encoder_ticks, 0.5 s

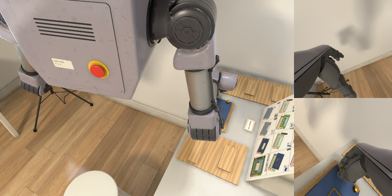R joints -6 12 90 18 -48 -9, 436 -337 785, -1 1 -100, 99 12 -1, 8, tips 14 33 124, 21 56 125, 5 56 125, -12 43 56, -28 40 51. L joints 0 21 100 19 -62 4, 487 386 893, 0 0 -100, -100 0 0, 96, tips 15 12 123, 26 -105 124, 5 -106 125, -16 -106 122, -40 -102 103. Torso joints 644. Base. Camera -405 -270 1619, 65 23 -73, 29 -96 -5
1975,2189,3076,2257,1504,1944,8,14,33,124,21,56,125,5,56,125,-12,43,56,-28,40,51,2046,2288,3183,2264,1344,2094,96,15,12,123,26,-105,124,5,-106,125,-16,-106,122,-40,-102,103,644,0,0,2048

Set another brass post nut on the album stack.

2038,2029,2938,1629,1368,2835,0,16,49,119,20,49,123,5,47,121,-12,43,56,-27,40,52,2046,2287,3183,2264,1344,2093,96,15,12,123,26,-105,124,5,-106,125,-16,-106,122,-40,-102,103,644,0,0,2048
